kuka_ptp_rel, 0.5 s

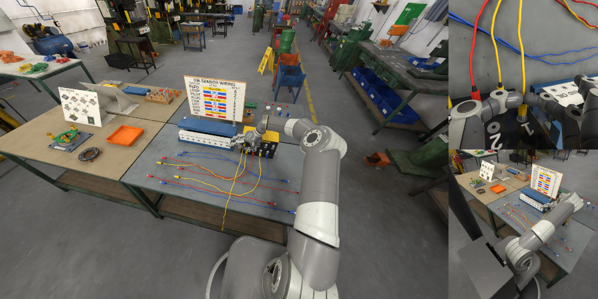R joints 8 65 37 68 -26 56 -92, 739 254 112, 1 42 -91, -3 91 42, 0, tips 0 -13 158, 30 95 176, 0 10 161, -30 96 176. Torso joints 842. Base. Camera 16 179 890, 64 19 -74, 29 -96 0

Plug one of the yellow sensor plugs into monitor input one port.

; hold
